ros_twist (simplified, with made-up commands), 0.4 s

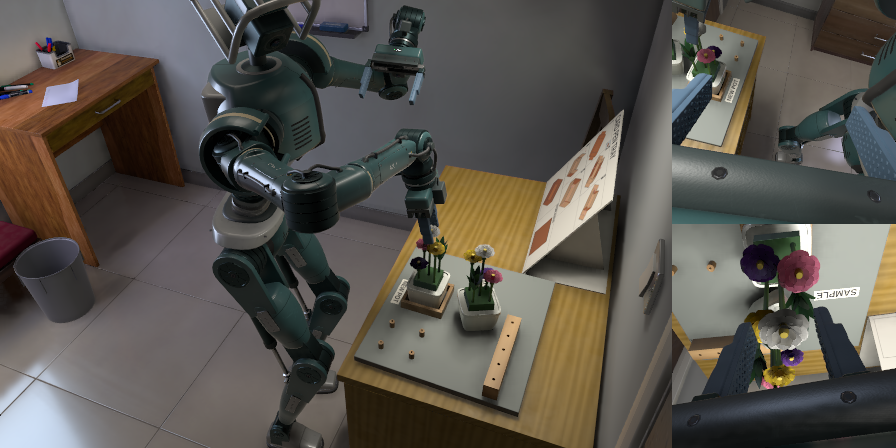R 433 -192 227, 20 -2 -98, 11 99 0, 48. L 306 66 408, -16 -83 -54, -98 18 1, 110. Base. Camera 480 -1176 1026, -20 76 -62, 98 20 -6

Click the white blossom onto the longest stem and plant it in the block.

right_twist: {linear: {x: 0.000, y: 0.000, z: 0.014}, angular: {x: 0.00, y: 0.00, z: 0.00}}
right_gripper: {position: 0.050}
left_twist: {linear: {x: 0.000, y: 0.000, z: 0.000}, angular: {x: 0.00, y: 0.00, z: 0.00}}
left_gripper: {position: 0.110}
cmd_vel: {linear: {x: 0.000, y: 0.000}, angular: {z: 0.000}}
